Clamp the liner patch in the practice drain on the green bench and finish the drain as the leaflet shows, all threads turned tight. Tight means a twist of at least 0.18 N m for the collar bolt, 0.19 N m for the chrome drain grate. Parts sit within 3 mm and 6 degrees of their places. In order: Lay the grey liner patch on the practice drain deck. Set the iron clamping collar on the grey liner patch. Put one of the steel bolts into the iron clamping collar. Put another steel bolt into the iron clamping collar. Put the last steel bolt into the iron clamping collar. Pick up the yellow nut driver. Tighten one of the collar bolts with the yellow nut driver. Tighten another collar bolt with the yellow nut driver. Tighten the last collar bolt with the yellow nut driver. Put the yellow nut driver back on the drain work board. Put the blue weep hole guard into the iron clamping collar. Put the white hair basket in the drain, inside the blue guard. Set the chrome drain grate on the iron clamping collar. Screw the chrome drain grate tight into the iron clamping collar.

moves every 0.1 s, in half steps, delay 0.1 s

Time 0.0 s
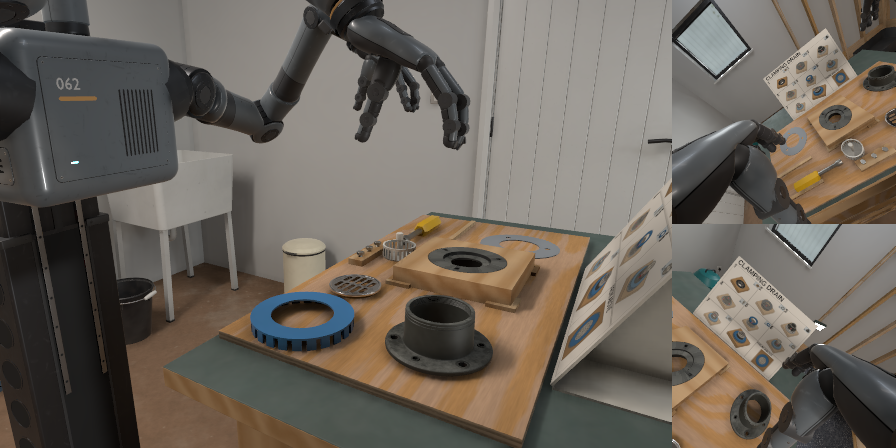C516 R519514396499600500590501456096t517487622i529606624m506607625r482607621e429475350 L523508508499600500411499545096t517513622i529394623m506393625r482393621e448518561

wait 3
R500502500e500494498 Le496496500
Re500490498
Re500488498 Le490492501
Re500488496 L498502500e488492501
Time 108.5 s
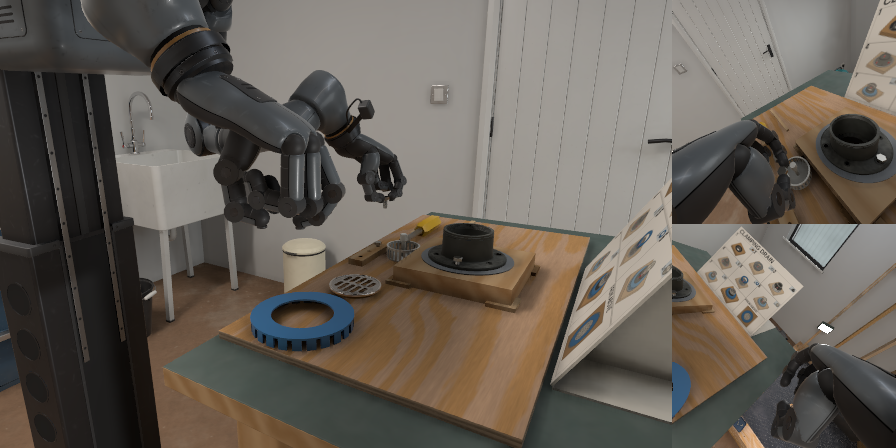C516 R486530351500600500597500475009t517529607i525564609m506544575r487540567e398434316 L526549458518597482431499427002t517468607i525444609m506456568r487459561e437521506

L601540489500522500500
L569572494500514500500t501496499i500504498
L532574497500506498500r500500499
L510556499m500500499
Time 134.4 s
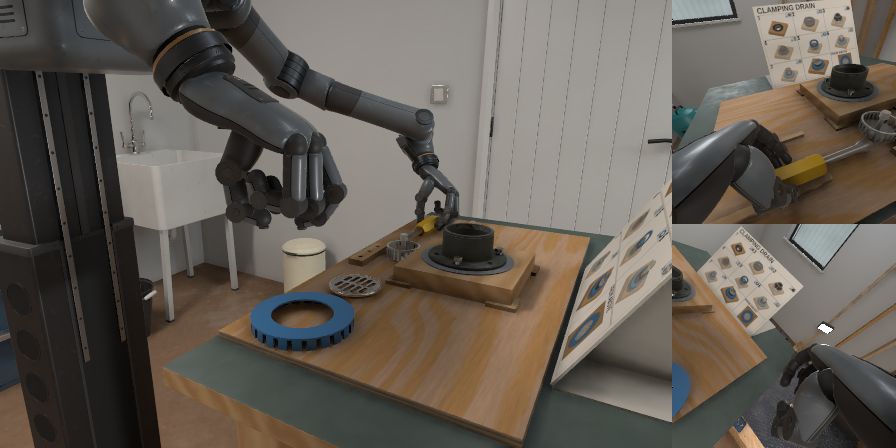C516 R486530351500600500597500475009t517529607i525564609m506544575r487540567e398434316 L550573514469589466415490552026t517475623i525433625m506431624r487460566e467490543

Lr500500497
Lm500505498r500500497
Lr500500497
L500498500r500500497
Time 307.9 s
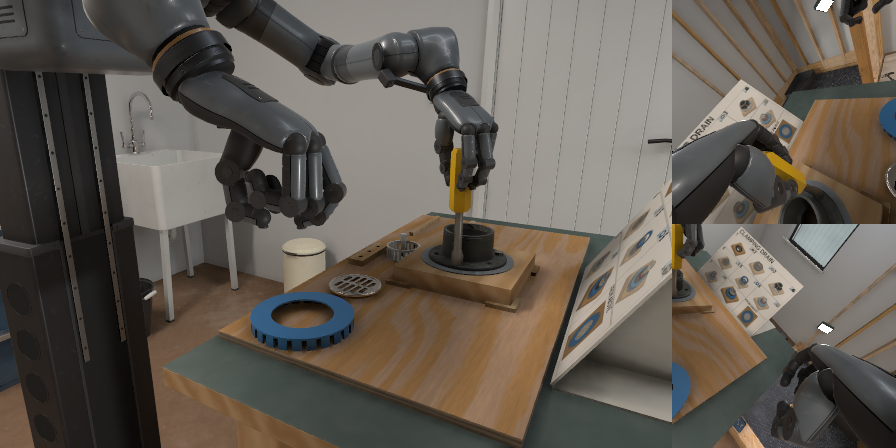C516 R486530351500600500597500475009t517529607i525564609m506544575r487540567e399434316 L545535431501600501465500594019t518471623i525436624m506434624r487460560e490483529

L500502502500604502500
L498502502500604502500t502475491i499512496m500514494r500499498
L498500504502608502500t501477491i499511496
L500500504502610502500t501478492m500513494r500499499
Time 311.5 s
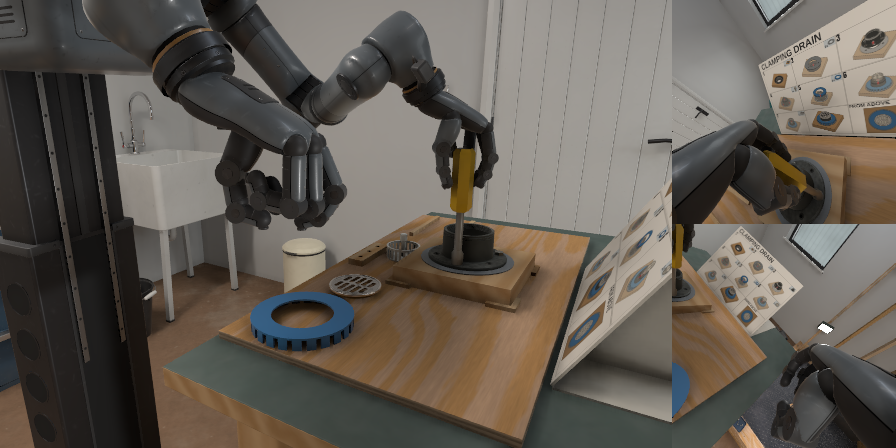C516 R486530350500600500597500475009t517529607i525564609m506544575r487540567e398434316 L546535430500600499403500475033t517478624i526429625m506428625r487460566e483506504

hold
hold
hold
L500502498500502500500t500497500i500501500m500502500
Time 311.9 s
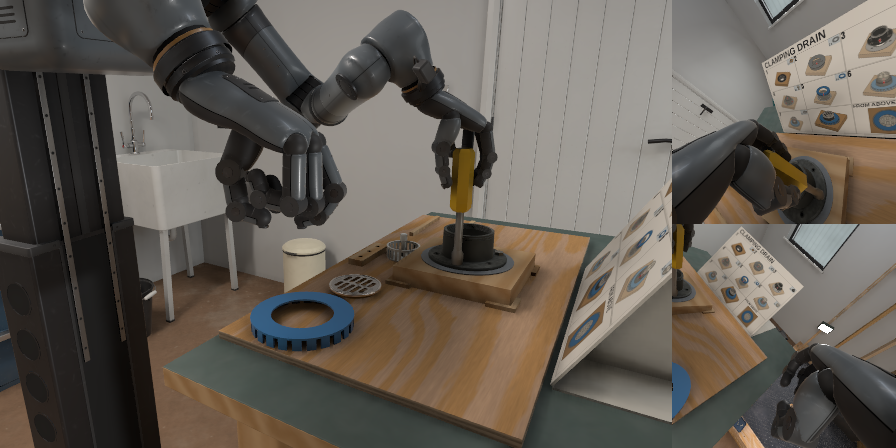C516 R486530351500600500597500475009t517529607i525564609m506544575r487540567e399434316 L546534431500600500403500475033t517478624i526429625m506428625r487460567e483506504

L500500500500506500500t500494500i500505500m500506500
L500500502500514500500t500494500
L500500502500528500500t500495500i500505500m500506500
L498500502502558500500t500500499i500505500m500501499e503474558
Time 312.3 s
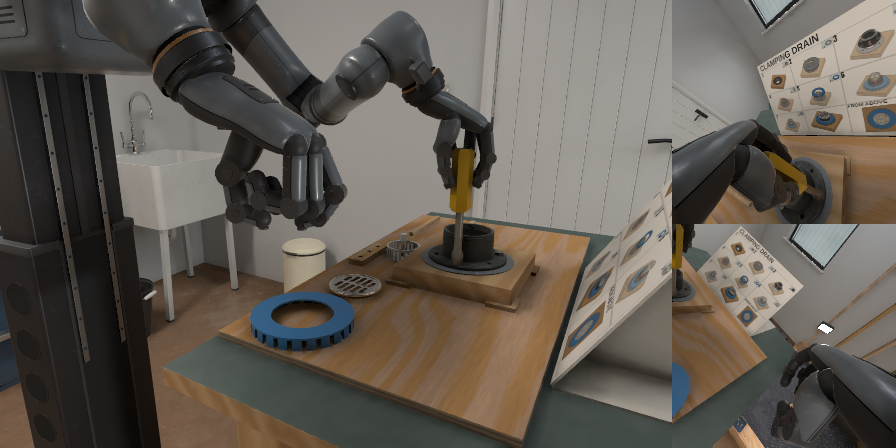C516 R486530351500600500597500475009t517529607i525564609m506544575r487540567e399434316 L546535430500600500402500482024t517474624i525433625m506433625r487460567e483506505

L498502500502588500500t500493498i500502499m500504498r500500499
L496502502502604500500t501480494i500507498m500510496r500500497
L496500502500606500500t502470490i499511496m500515495
L496500502500606500500t503469487i499514495m500517493r500500497e520428564
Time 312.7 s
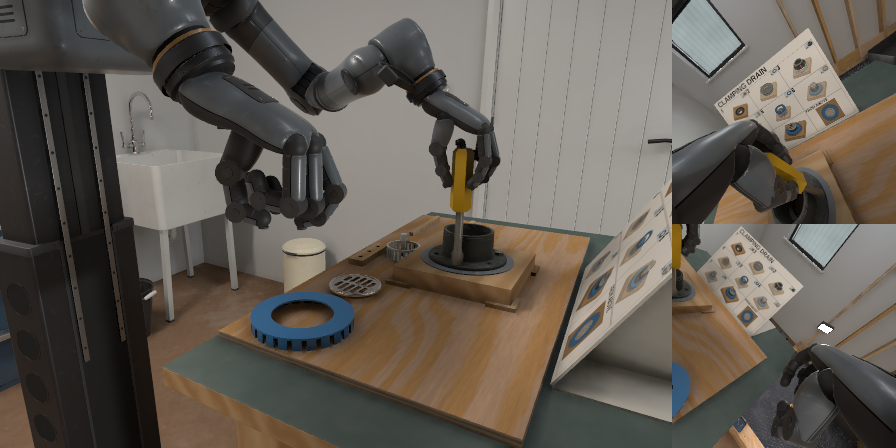C516 R486530351500600500597500475009t517529607i525564609m506544575r487540567e399434316 L545535431500600501416500554019t518471623i525436624m506433625r487460565e484495523

L496502502500604500500t502470488m500518492r500500497
L498502504500604502500t502472489r500500497
L498502504502602502500t502474490i499512496m500517493r500500497
L499502506502602502500t502475491i499511497r500500497e541466474
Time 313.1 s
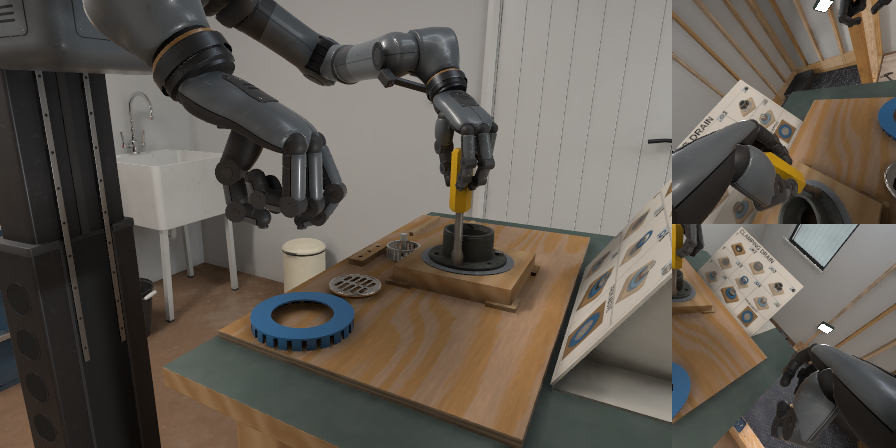C516 R486530351500600500597500475009t517529607i525564609m506544575r487540567e399433316 L545535432501600501475499597018t518470623i525437624m506433625r487460561e492480529

L500502504500606502500t501476491i499510497m500516494
L500500502500606502500t501477492m500515495r500499497
L500500502500602502500t501478492i499509497
L500500502500568502500t501479493m500514495
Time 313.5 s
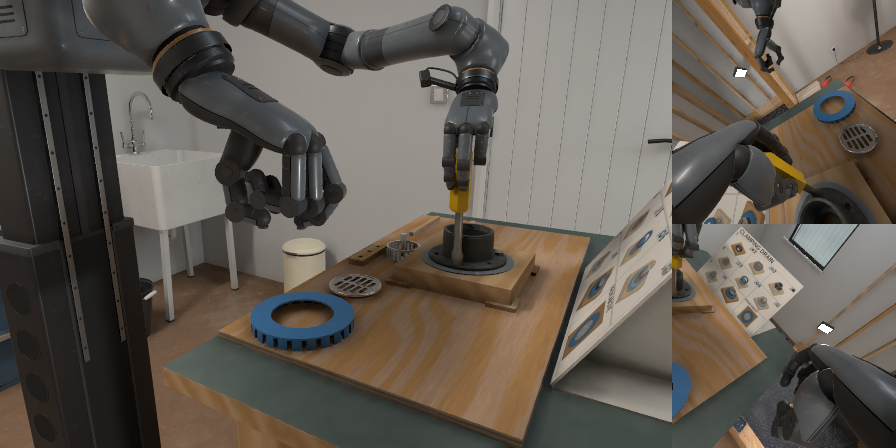C516 R486530351500600500597500475009t517529607i525564609m506544575r487540567e399434316 L545535432501600500540499592019t517470623i525437624m506433625r487459558e498478520

Lt501480493i499508497r500499499
hold
Lt500481494r500498499
Lt501480493
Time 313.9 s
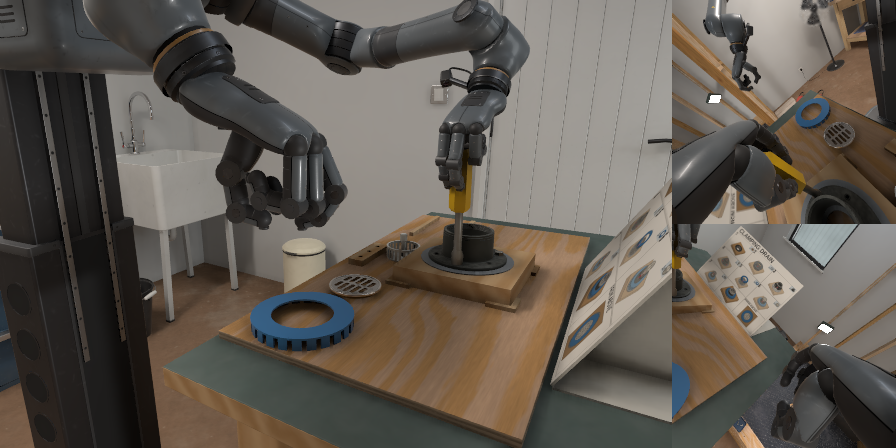C516 R486530351500600500597500475009t517529607i525564609m506544575r487540567e399434316 L545535432501600500558500582019t517470623i525437624m506433625r487458557e502478513

Lt501478493i499509498
hold
L500502498
hold
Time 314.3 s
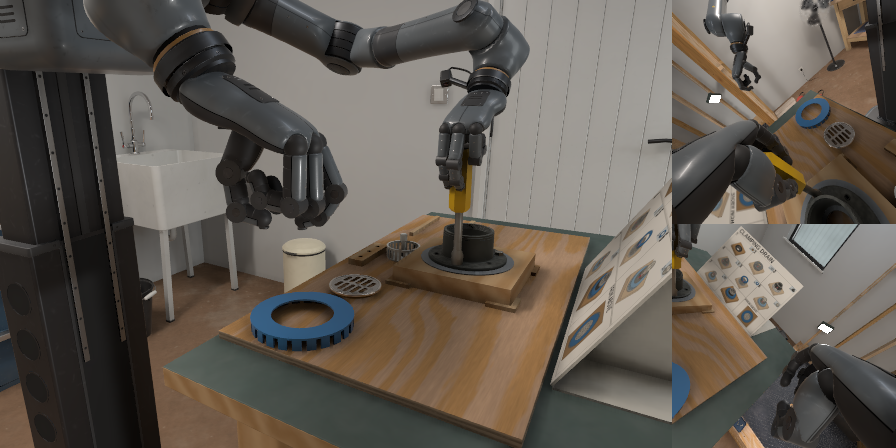C516 R486530351500600500597500475009t517529607i525564609m506544575r487540567e399434316 L545535432500600500557500582019t517471623i525437624m506433625r486457556e502478513

Lt501479493i499508497
hold
Lt500480494i500507498m500513495
Lt500489497i500504499m500507497
L500502500500498500500t500499500i500501500m500501500
L500502500500494500500t500501500i500499500m500499500
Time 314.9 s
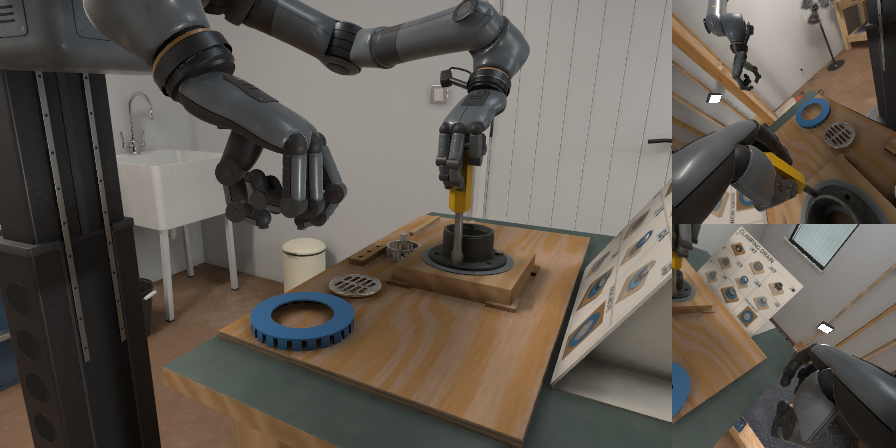C516 R486530351500600500597500475009t517529607i525564609m506544575r487540567e399434316 L545535432501600500557500582020t517471623i525437624m506433625r486457556e502478513

L500502500500490500500t500501500i500498500m500498500
L500502500500482502500t500501500i500497500m500498500
L498500500500468502500t500502500i500497500m500498500
L498500500500446500500t500505500i500495501m500496500r500501503
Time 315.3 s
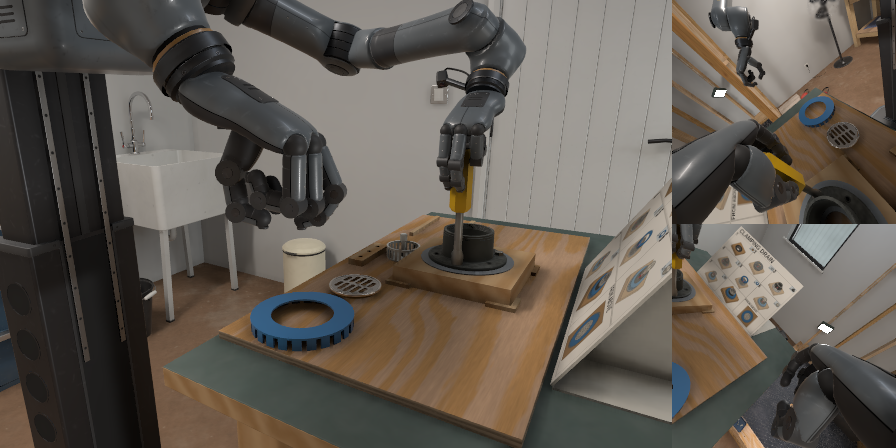C516 R486530351500600500597500475009t517529607i525564609m506544575r487540567e399434316 L545535432500600500548500588024t517474624i525434624m506430625r486457556e500478516

L498500498500420498500i500495501m500497500r500503506
L498498498500402500500i500496500m500499500r500503506e458508560
L500498496498396500500t500501500r500502506e452530546
L502498496496398498500r500500505
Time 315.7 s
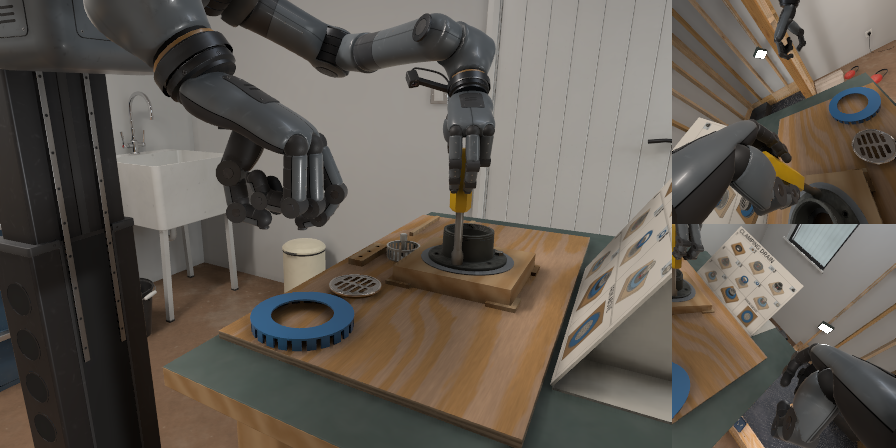C516 R486530351500600500597500475009t517529607i525564609m506544575r487540567e399434316 L545535432500600501499499600033t517478624i526430625m506427625r487459561e494479526

L503498494498396498500e455558504
L503498494498392500500
L504498496498386498500r500500501
L504500498500384498500
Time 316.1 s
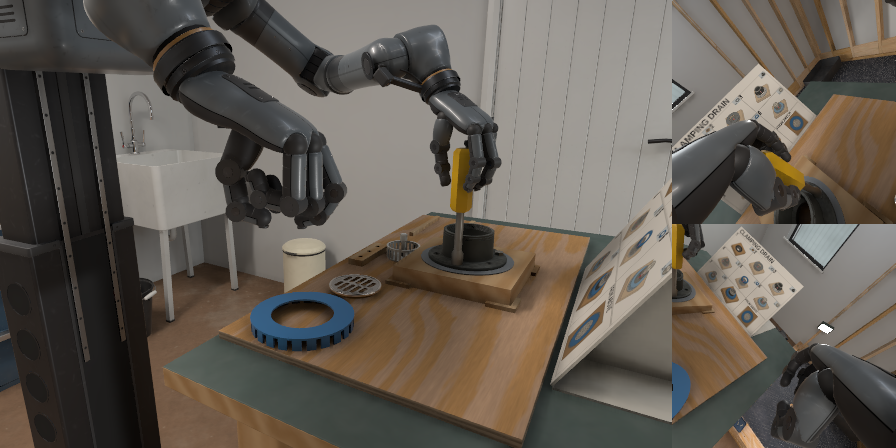C516 R486530351500600500597500475009t517529607i525564609m506544575r487540567e399433316 L545535431499600500430499571033t517478624i526429624m506428625r487459566e485491527

L504500498500384498500
L504498498500386498500
L502498498500422498500
L500500498502466500500
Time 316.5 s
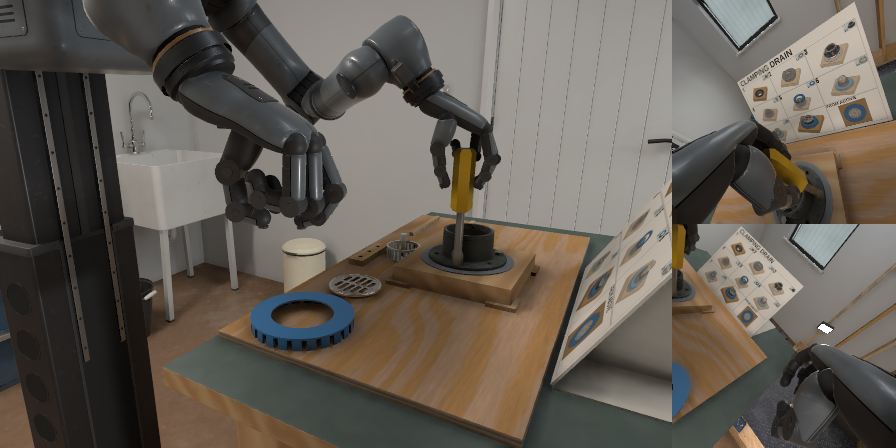C516 R486530351500600500597500475009t517529607i525564609m506544575r487540567e399433316 L546535431500600499400500496033t517478624i526429624m506428625r487460567e482504510

hold
hold
hold
hold
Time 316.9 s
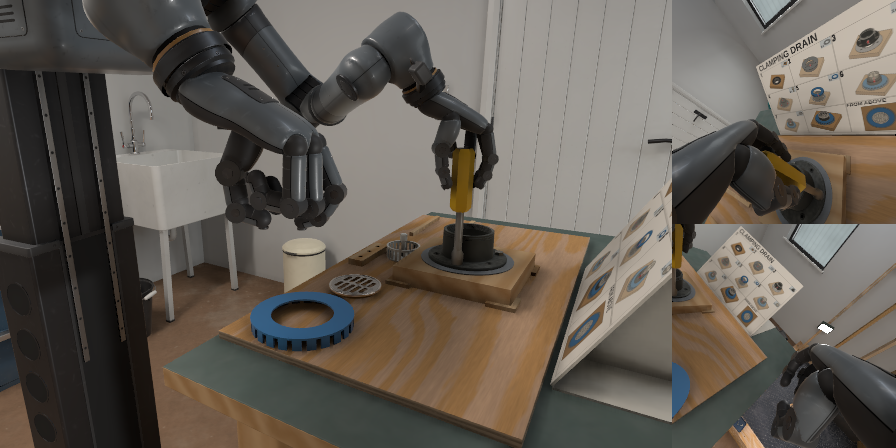C516 R486530351500600500597500475009t517529607i525564609m506544575r487540567e399434316 L546535431500600500402500481033t517478624i526429624m506428625r487460567e482506505

Lt500498500i500501500m500503499
L500500498500502500500t500492500i499506500m500508499
L500500500500504500500t500492500i499508500m500508500
L500500502500510500500t501492498i500503499m500504499r500500499
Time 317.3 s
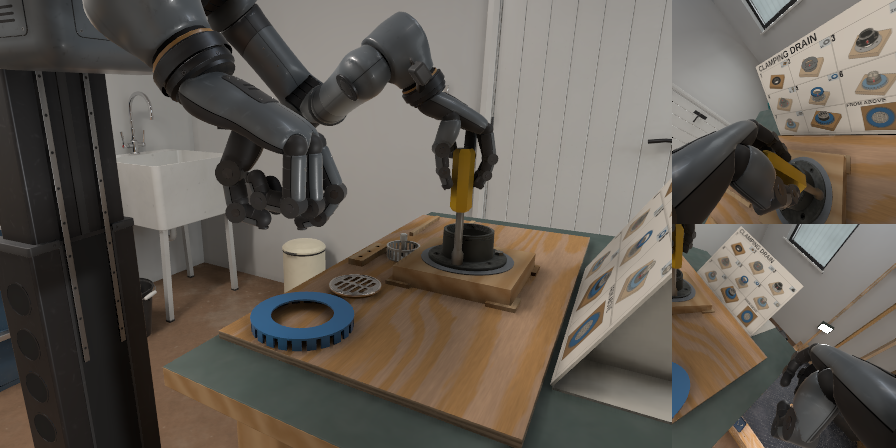C516 R486530351500600500597500475009t517529607i525564609m506544575r487540567e399434316 L546535430500600500402500482028t517476624i526430624m506431624r487460567e482506505

L498500502500520500500t502481494i500507498m500508496r500500497
L498500502500536500500t503472490i499510497m500512494
L498500500500564500500t501480494i499508498m500511496r500500497e504472565
L498500502500590500500t501478493i499510497m500514495r500500497
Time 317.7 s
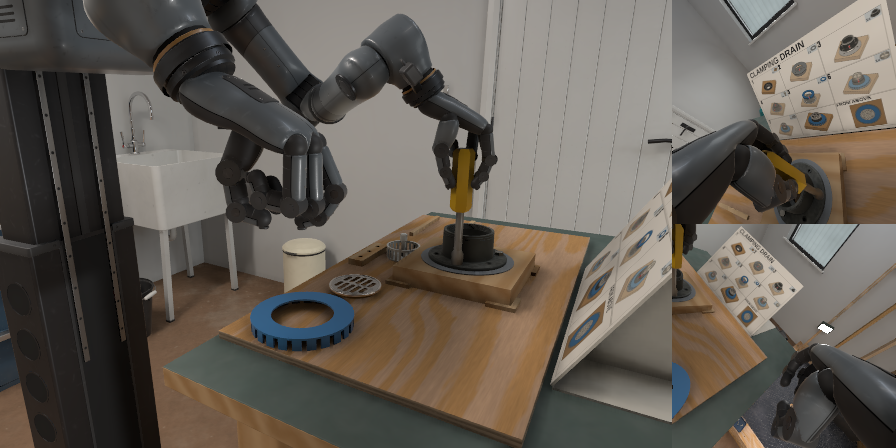C516 R486530351500600500597500475009t517529607i525564609m506544575r487540567e399434316 L545535431500600500400500497020t518470623i525434624m506433624r487460564e482505509

L496500504502602500500t501476491i499512496m500515494r500500497
L496500504500606500500t500473489i499513496m500516493r500500497
L496502502500606500500t499472488i499514496m500517493r500500497
L496502502500606500500t497472488
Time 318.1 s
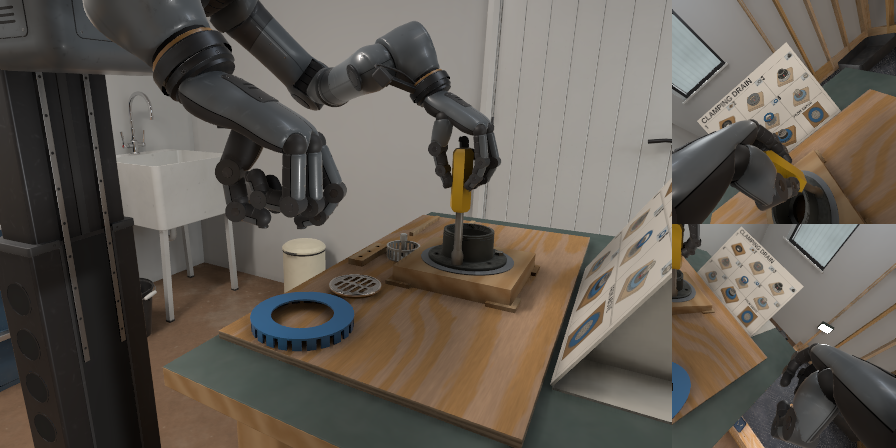C516 R486530351500600500597500475009t517529607i525564609m506544575r487540567e399434316 L545535431500600501428500569018t522469623i525435624m506434624r487460560e486490527

L496502502500604502500r500499498
L496502504500598502500t494473489i499514495r500499498
L496500502500566502500t492474489m500516493
L494500501500530502500
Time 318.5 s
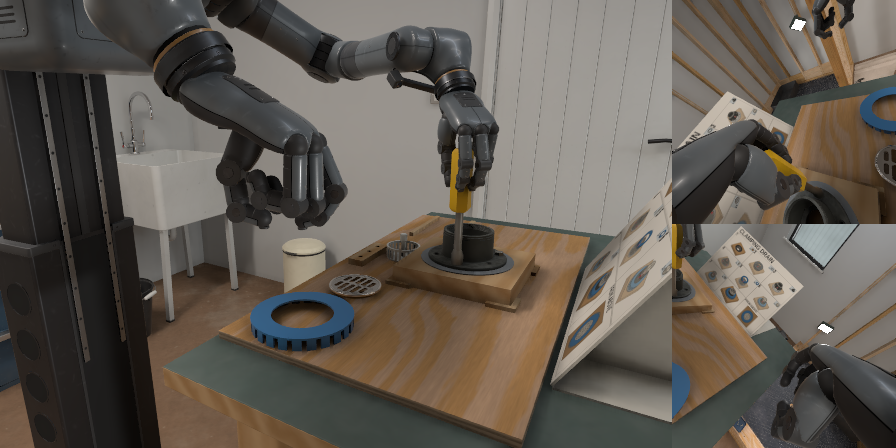C516 R486530351500600500597500475009t517529607i525564609m506544575r487540567e399434316 L545535432501600500483500598017t525468623i525435624m506433624r487459558e492481528

Lt490474489r500499499
hold
Lt488474489
L496500502502518500500
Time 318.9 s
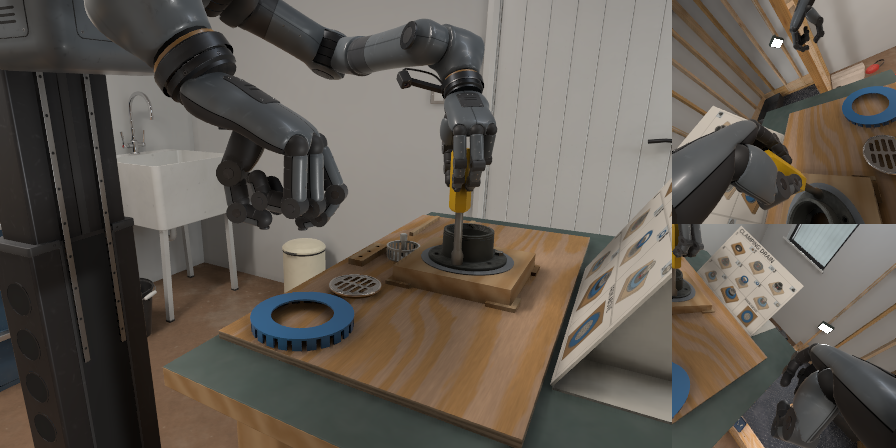C516 R486530351500600500597500475009t517529607i525564609m506544575r487540567e399434316 L545535432501600500494500600017t525468623i525435624m506434624r487458557e493480527

L496500502502536500500
L496500502500556502500t487474488
L498500504502572502500
L500500504502582500500t488473488i499513496m500520492
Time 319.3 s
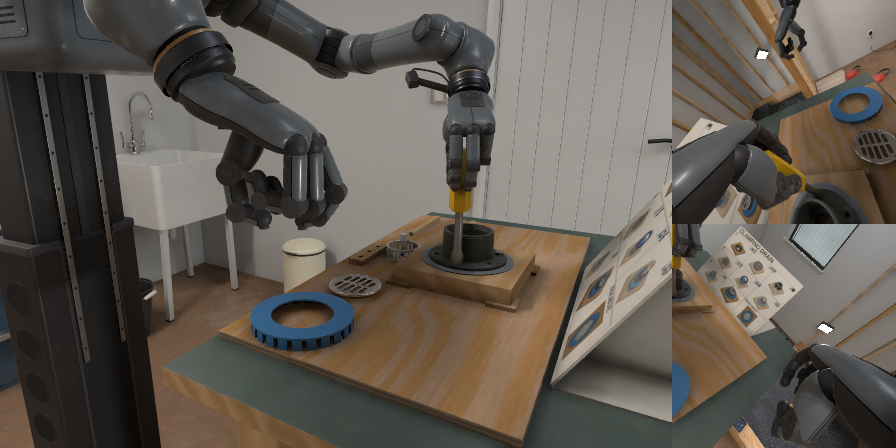C516 R486530351500600500597500475009t517529607i525564609m506544575r487540567e399434316 L545535432500600500514500599017t523468623i525436623m506433624r486458556e496479523

L508498501500580498500i500506499m500522491
L510496499498552496500t499476490i499508498m500519493r500499501
L508496499501522494500
Lt496481491i499508497m500518493
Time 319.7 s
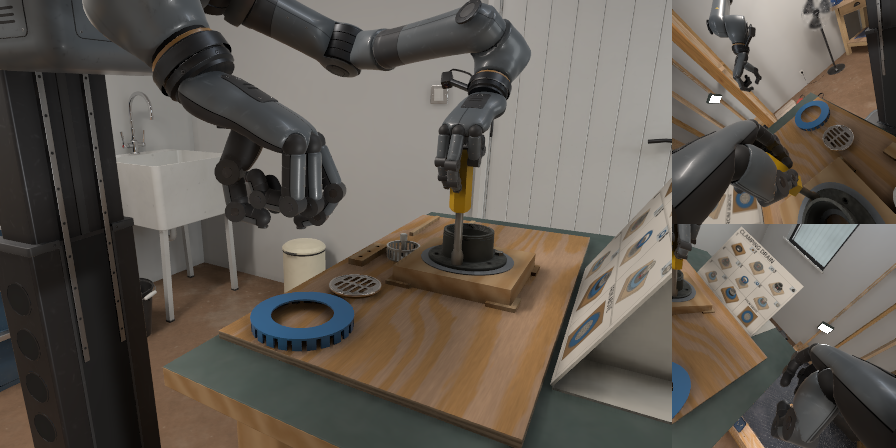C516 R486530351500600500597500475009t517529607i525564609m506544575r487540567e399434316 L544535433497600499559502581008t525460621i525440623m506431625r487458555e502479512

L502498500t494486493
Lt494488495i500506498m500516494
Lt493495497i500503499m500512495r500500503
Lt491508502i501495501m500504498r500501504
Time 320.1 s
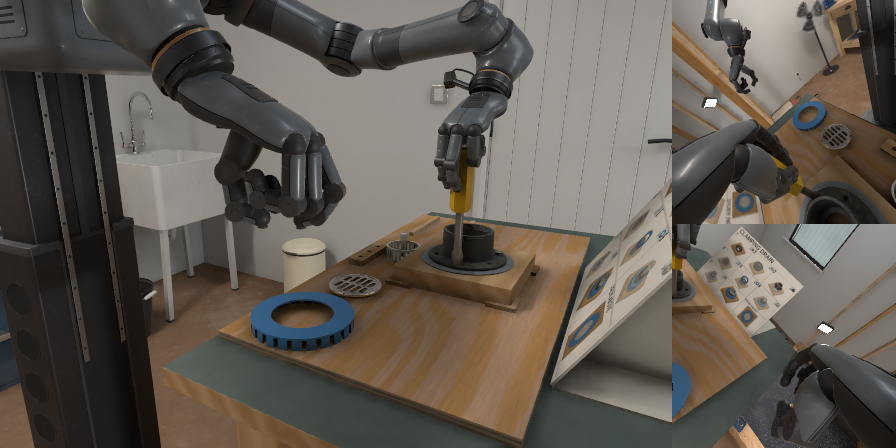C516 R486530351500600500597500475009t517529607i525564609m506544575r487540567e399434316 L544535433498600500561501579004t527457620i525441623m506432625r486457555e502479511

L504498500500500496500t490519504i501489502m500497500r500503508
L504498500500498496500t489521504i501488502m500496500r500502507
L504498500500492496500t487522503m500496500r500501507
L502500500500486498500t490515500i500497500r500500507
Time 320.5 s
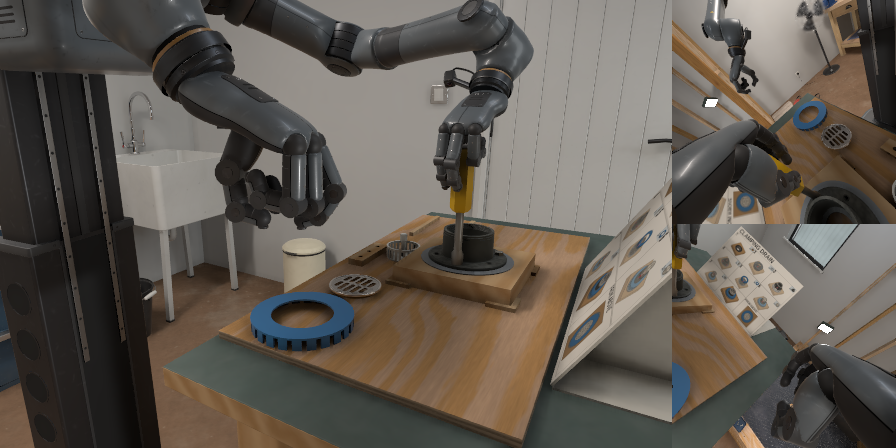C516 R486530351500600500597500475009t517529607i525564609m506544575r487540567e399434316 L545535432499600500560501580028t520474624i526430625m506429625r487460562e502479512

L500498500500474498500t498503500r500500504
L498494498500460498500t502498500
L498490498500434500500t503496500m500501500
L498488498500412500500
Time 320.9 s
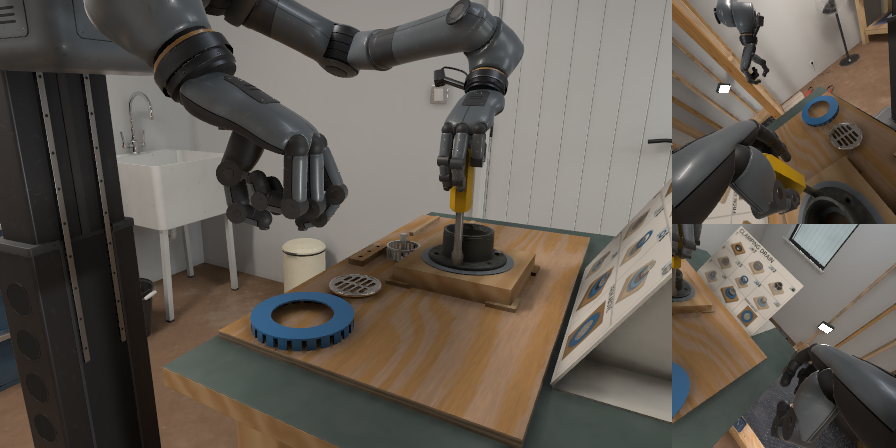C516 R486530351500600500597500475009t517529607i525564609m506544575r487540567e398434316 L545534432500600500539499592035t516480624i526428625m506428625r487460567e498479520

L498488498498402500500
L498488498498402498500t500499500
L500488496498402498500
L503486494498400500500
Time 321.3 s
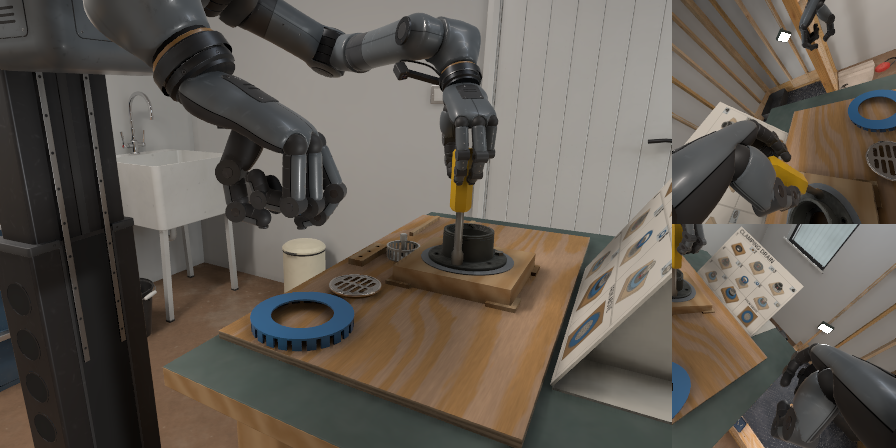C516 R486530351500600500597500475009t517529607i525564609m506544575r487540567e399434316 L545532432500600501478499598033t517479623i526428625m506429625r487460567e493479529

L502488496498398500500
L504490496498396498500
L504494498498398498500
L504498498498400498500
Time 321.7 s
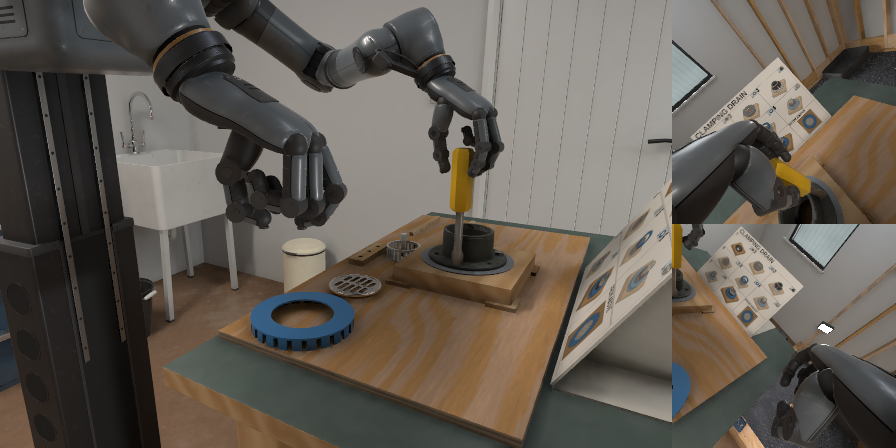C516 R486530351500600500597500475009t517529607i525564609m506544575r487540567e399434316 L545529431499600500413500550033t517478624i526428625m506429625r487460567e487491524

L502500498500430498500
L500500498502470500500
hold
hold
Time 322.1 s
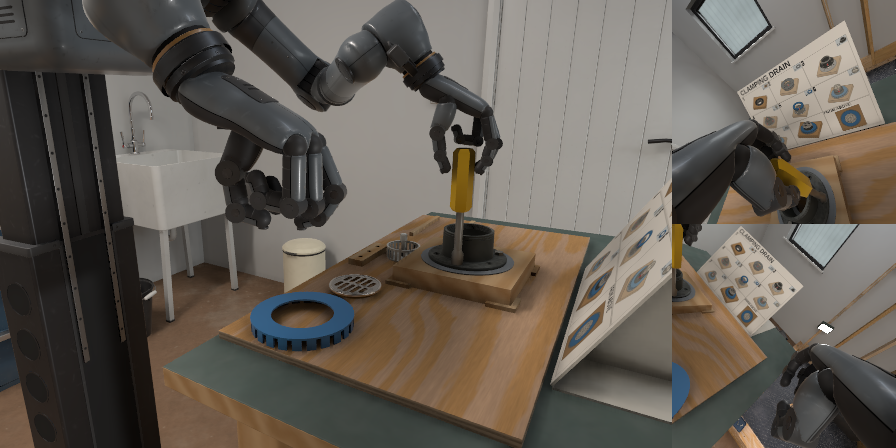C516 R486530350500600500597500475009t517529607i525564609m506544575r487540567e399434316 L545529430500600499401500512033t517478624i526428625m506429625r487460567e488497516

hold
hold
hold
hold
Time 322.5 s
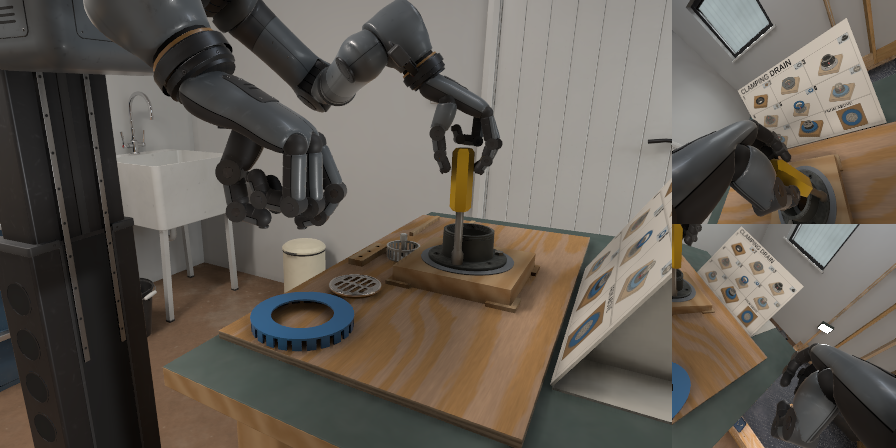C516 R486530351500600500597500475009t517529607i525564609m506544575r487540567e399434316 L545529431500600500401500511033t517478624i526428625m506429625r487460567e488497516

hold
Lt500496500i500504500m500505500
Lt500495500i500505500
Li500505500m500506500
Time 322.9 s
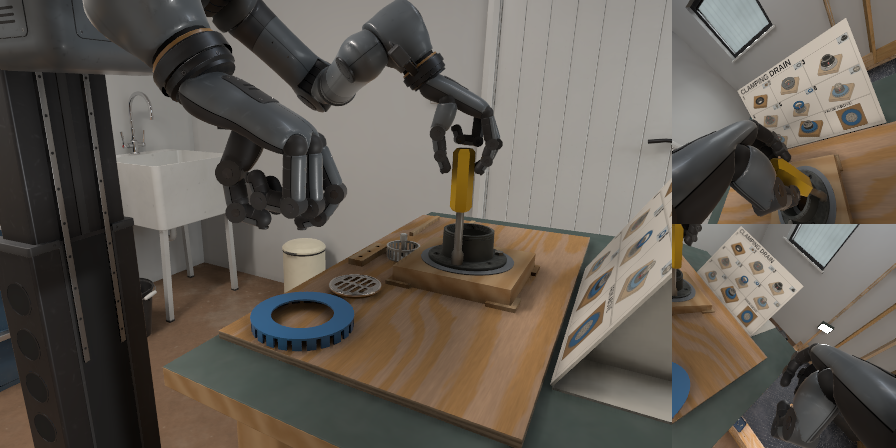C516 R486530351500600500597500475009t517529607i525564609m506544575r487540567e399434316 L545529431500600500401500511029t517476624i526430625m506431625r487460567e488497516

Lt500496500i500505500m500506500
Lt500501500i500505500m500501500
Li500503500
Lt500495499i500501500m500503499r500499499
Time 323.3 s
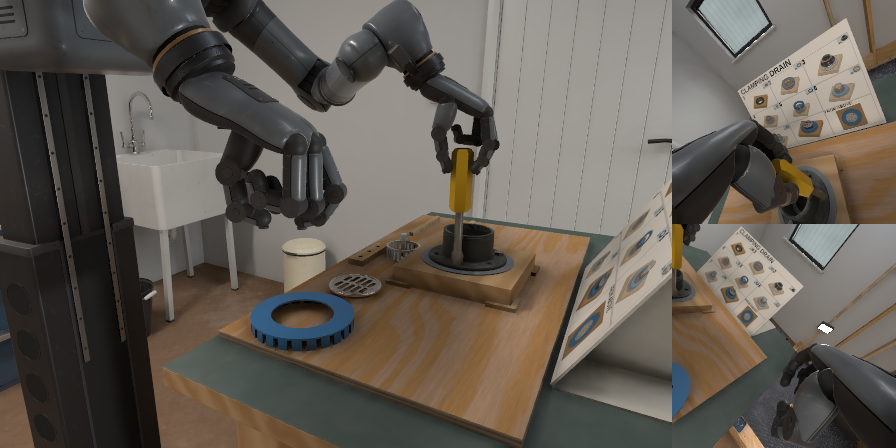C516 R486530351500600500597500475009t517529607i525564609m506544575r487540567e399434316 L545529431500600500401500511024t517476624i525435625m506434625r487460567e488497516

Lt501490498i500501499m500505498r500500497
Lt501492498m500504498
Li500502499m500504498r500500497
Lt500493499r500500497
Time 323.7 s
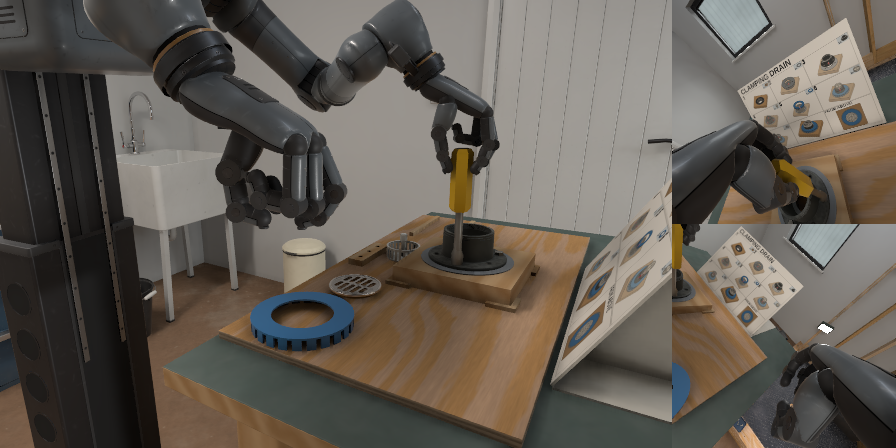C516 R486530351500600500597500475009t517529607i525564609m506544575r487540567e399434316 L545529431500600500401500511023t517474623i525435625m506434625r487460565e488497516

Lm500505499r500500497
Lr500500497
Lr500500497
L500492502i500503499m500505498
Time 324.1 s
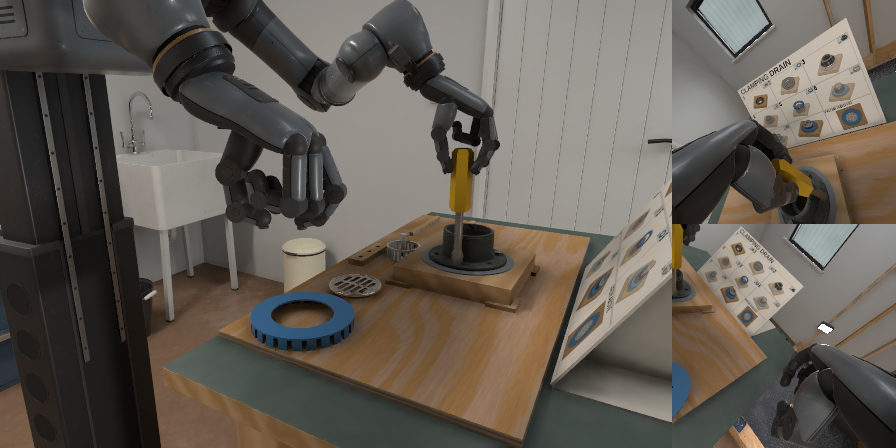C516 R486530351500600500597500475009t517529607i525564609m506544575r487540567e399434316 L545529431500600500401500511023t517474624i525435624m506434625r487460561e488497516

L500476504r500499498
L497452510500504500500t501492498r500499498
L493424528500508500500t501491498m500505498
L487420553500512500500t501490498m500506498r500499499
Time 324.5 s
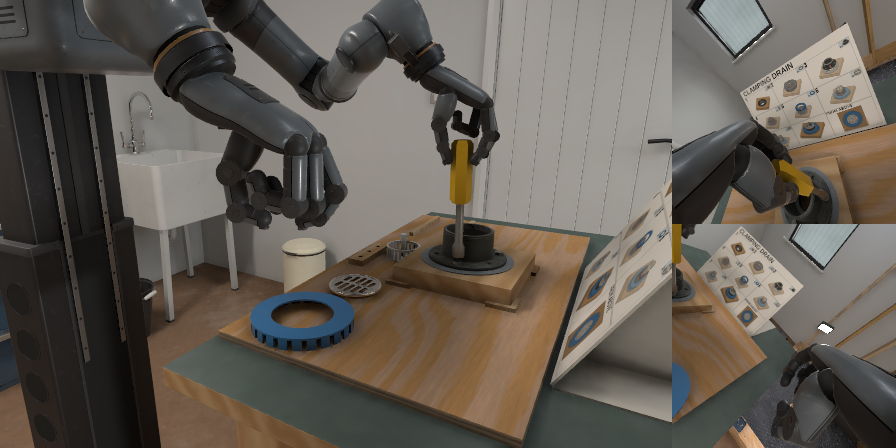C516 R486530351500600500597500475009t517529607i525564609m506544575r487540567e399434316 L545522432500600500401500513022t517474624i525435624m506435625r487459558e489494519

L480446585500520500500r500499499
L476476610502526500500r500499499
L475492620502530500500r500499499
L477504614500528500500e404450604
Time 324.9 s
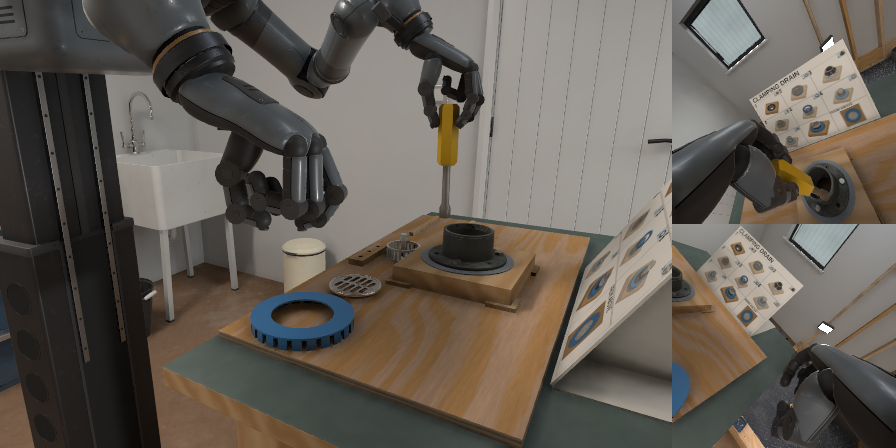C516 R486530351500600500597500475009t517529607i525564609m506544575r487540567e399434316 L541512451500600500404500529022t517474624i525435624m506434625r487458557e476486540

L479520596500524500500
L485534577502520500500
L491550551502512500500
L495562534502508500500
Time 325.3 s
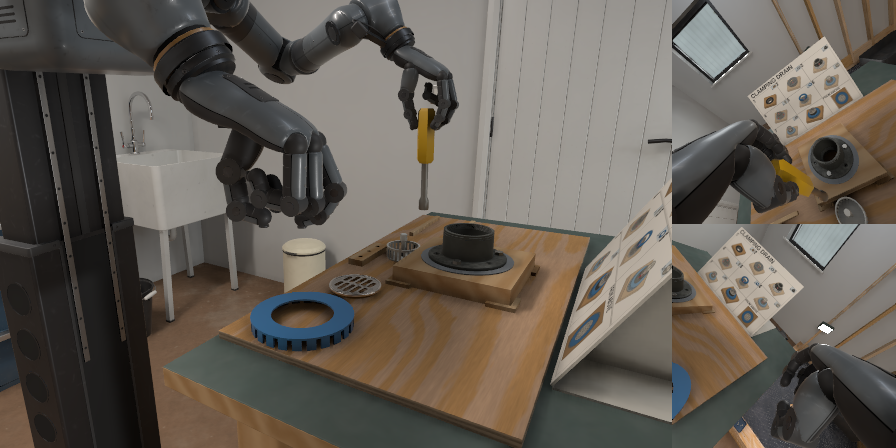C516 R486530351500600500597500475009t517529607i525564609m506544575r487540567e399434316 L537517471500600500411500545022t517474624i525435624m506434625r486457556e458481552

L495568528500506500500
L495566528500506500500
L496554524500506500500
L497538516
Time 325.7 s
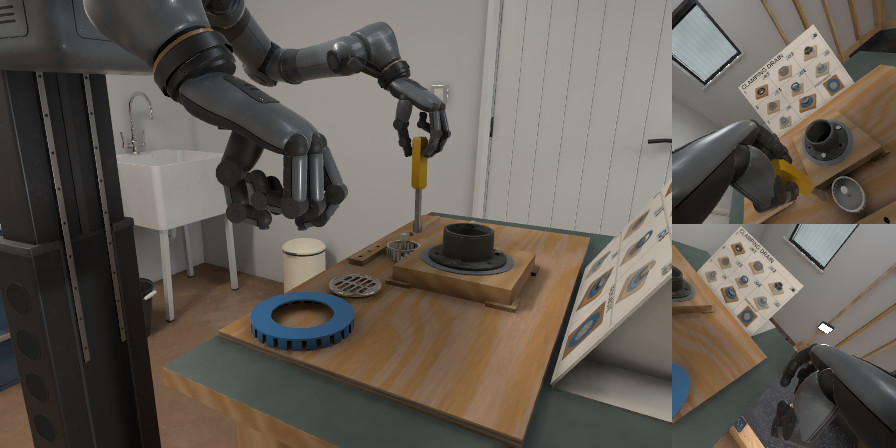C516 R486530351500600500597500475009t517529607i525564609m506544575r487540567e399434316 L536531477500600500413500549022t517474624i525435624m506434625r486457556e451483553

L497518508
hold
L500498498
hold
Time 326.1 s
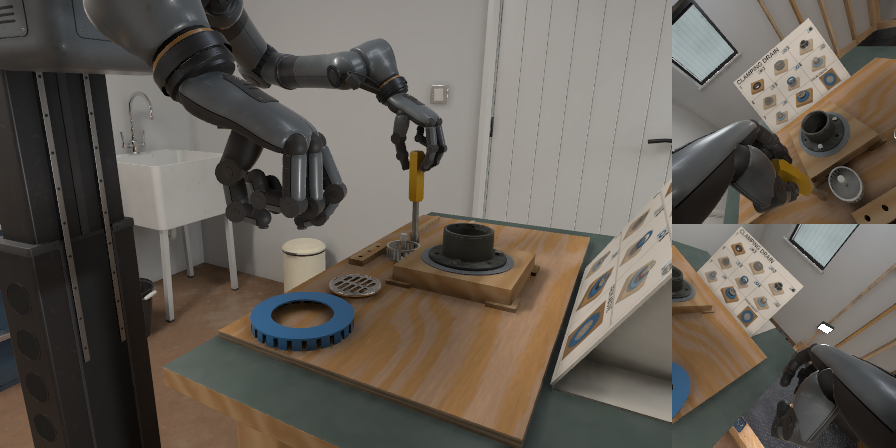C516 R486530351500600500597500475009t517529607i525564609m506544575r487540567e399434316 L535535478500600500413500550022t517474624i525435624m506434625r486457556e450483553

hold
hold
hold
hold
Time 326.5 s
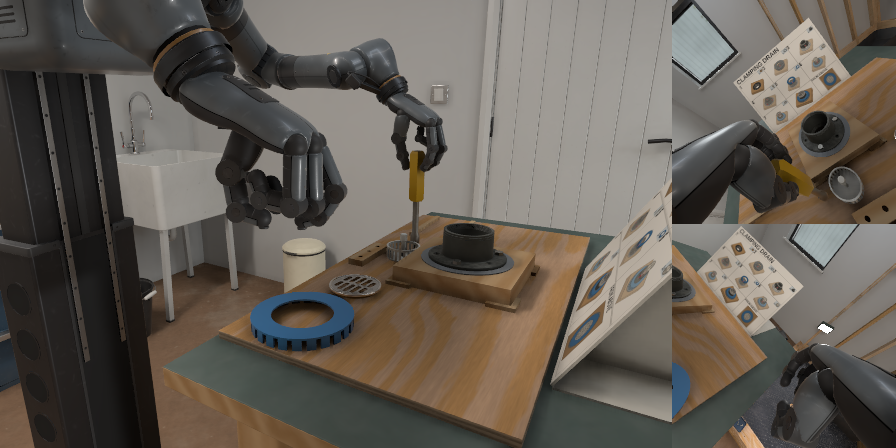C516 R486530351500600500597500475009t517529607i525564609m506544575r487540567e399434316 L535535478500600500413500550022t517474624i525435624m506434625r486457556e450484553

hold
hold
L500510502
L503522508496502504500
L517522532481502514500
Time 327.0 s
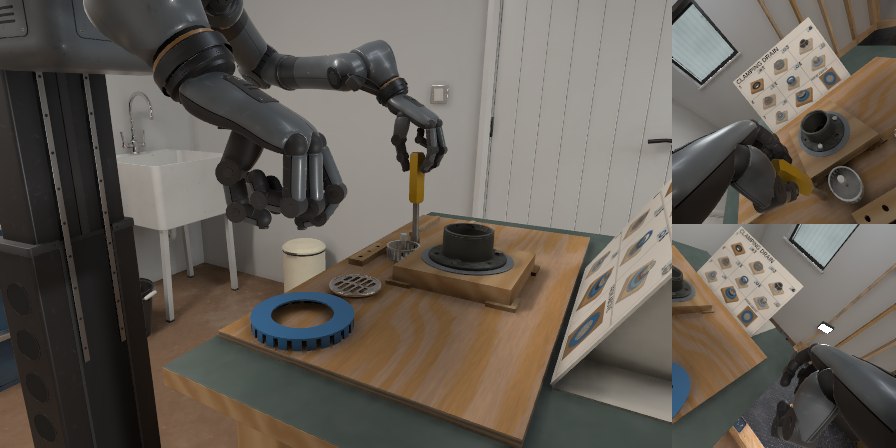C516 R486530351500600500597500475009t517529607i525564609m506544575r487540567e399434316 L535536478500600500414500550022t517474624i525435624m506434625r486457556e450484553

L533514557464502523500
L542514572455500526500
L543520574455500526500
L542528568466500519500
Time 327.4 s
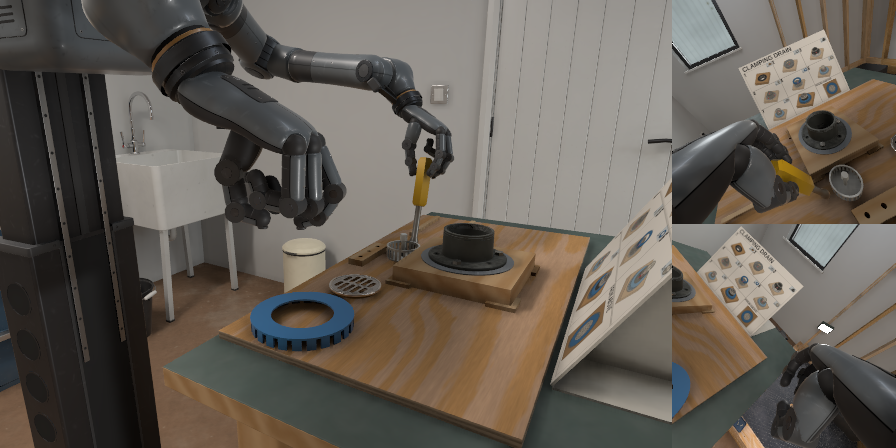C516 R486530351500600500597500475009t517529607i525564609m506544575r487540567e399434316 L543541492482594471414499550022t517474624i525435624m506434625r486457556e452478555

L539534558479500512500
L533544551489500507500
L528552545496502504500
L526560543500500504500
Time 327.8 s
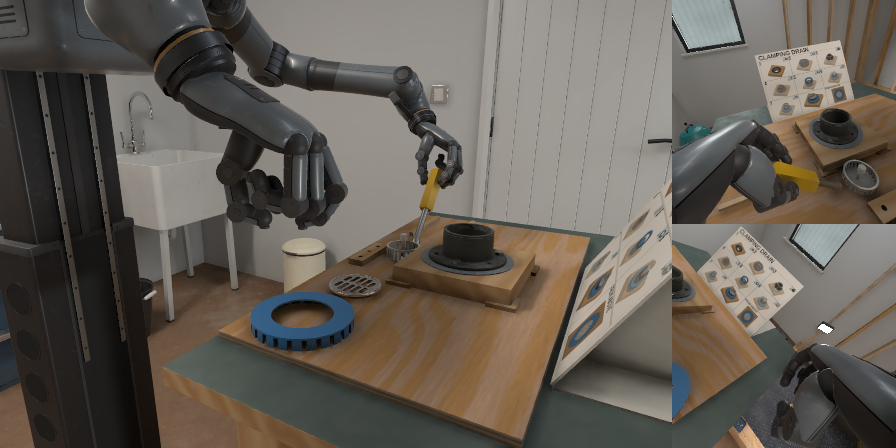C516 R486530351500600500597500475009t517529607i525564609m506544575r487540567e399434316 L550548502477589461413500550022t517473624i525435624m506434625r486457556e456483552

L526562541504500504500
L523566534506500505500
L520568526506500505500t500492498i500502500m500507497
L514560517506500505500
